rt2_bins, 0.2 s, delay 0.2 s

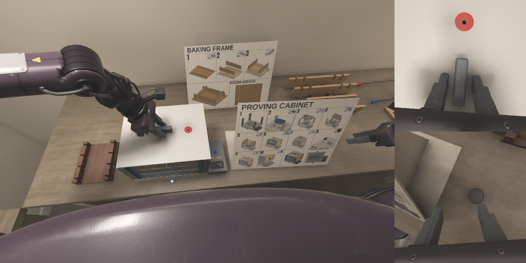R 353 -669 109, 29 30 -91, 44 -88 -15, 48. L 409 83 212, 0 -37 -93, -100 0 0, 32. Base. Head -6 60. Camera 121 -10 686, 49 -5 -87, -10 -100 0

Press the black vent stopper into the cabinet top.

0 132 144 123 140 132 115 145 128 128 128 128 128 128 181 128 128 128 128 128
